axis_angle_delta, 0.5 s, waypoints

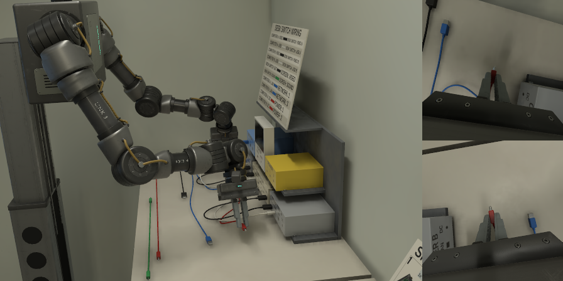R 528 -277 862, 6 -42 -91, -99 -13 0, 10. L 563 392 861, 0 42 -91, 100 0 0, 10. Base. Camera 335 -1466 1486, 9 95 -29, 99 -11 -5

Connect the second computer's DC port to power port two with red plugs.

right position: 0.0 0.0 0.0; rotation: 0.57 0.54 0.62 0.1; gripper: 0.0
left position: 1.4 0.0 0.1; rotation: -0.15 0.03 -0.99 0.9; gripper: 0.0
base: -1.6 0.0 0.0
